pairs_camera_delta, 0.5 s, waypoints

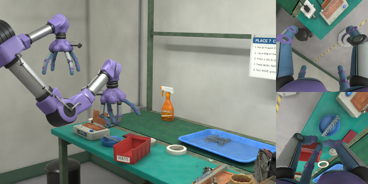R -116 151 1779, 5 97 23, 84 -17 52, 153, tips 0 -32 179, 11 5 178, 0 140 161, -12 0 179. L -441 -126 2038, -1 98 19, 66 15 -73, 195, tips 0 110 179, 110 0 179, 0 -110 179, -110 0 179. Camera 616, 1 -98 -19

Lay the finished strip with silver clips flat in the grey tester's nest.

R: position x=-17 y=-4 z=+18 rotation rx=+0.1 ry=-8.1 rz=-2.0 grip=+1 thumb thumb_x=+0 thumb_y=+0 thumb_z=+0 index index_x=+0 index_y=+0 index_z=+0 middle middle_x=+0 middle_y=+1 middle_z=+0 ring ring_x=+0 ring_y=+0 ring_z=+0 | L: position x=+0 y=+0 z=+0 rotation rx=+0.0 ry=+0.0 rz=-0.1
